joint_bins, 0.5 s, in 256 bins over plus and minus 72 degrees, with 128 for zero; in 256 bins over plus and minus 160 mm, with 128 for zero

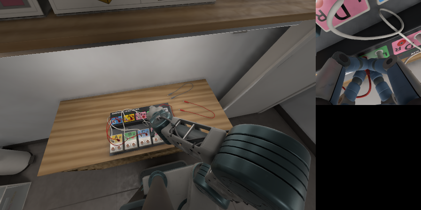R joints -62 -65 6 136 18 10 9, -6 512 86, -1 53 -85, -34 79 50, 3, tips 0 -10 154, 7 0 157, 0 12 158, -16 0 160. Torso joints 521. Base. Head 78 60. Camera -46 228 696, 10 49 -87, 98 -21 0

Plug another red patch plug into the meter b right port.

128 128 127 128 128 129 128 52 128 104 135 161 128 140 128 159 139 97 128 138 128 128 128 128 128 128
